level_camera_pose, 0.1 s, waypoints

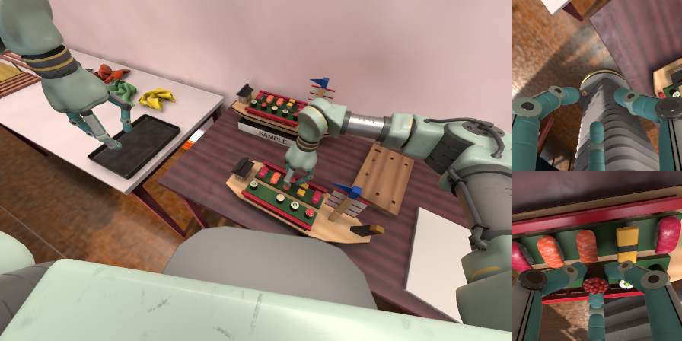R 124 529 342, -12 98 -14, 35 -9 -93, 25, tips 0 -22 146, 17 9 147, -17 10 146. L -332 304 322, 0 100 0, 52 0 85, 46, tips 0 31 146, 27 -16 147, -27 -16 147. Base. Camera 662, 0 81 59, 100 0 0
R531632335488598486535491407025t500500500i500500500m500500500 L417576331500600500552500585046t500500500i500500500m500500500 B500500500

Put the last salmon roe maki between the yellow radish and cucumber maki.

R513635333489598484547491412010t500503499i497498498m503498498
